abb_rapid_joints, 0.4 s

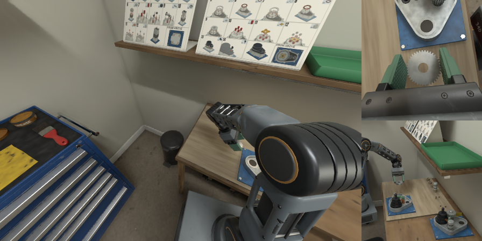R joints -22 12 116 -36 82 -41, 395 17 931, -13 -69 -72, -98 20 -1, 56. Torso joints 379. Base. Camera 17 189 1408, 67 19 -72, 28 -96 0
MoveAbsJ [-22.1,11.6,116.0,-36.3,82.1,-41.3], vmax, fine, tool0;
g_MoveTo 56.5;
Set_torso [379.4];
Set_base [0.0,0.0,0.0];

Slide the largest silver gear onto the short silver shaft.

MoveAbsJ [-11.2,-2.5,127.8,-41.5,78.6,-49.6], vmax, fine, tool0;
g_MoveTo 46.9;
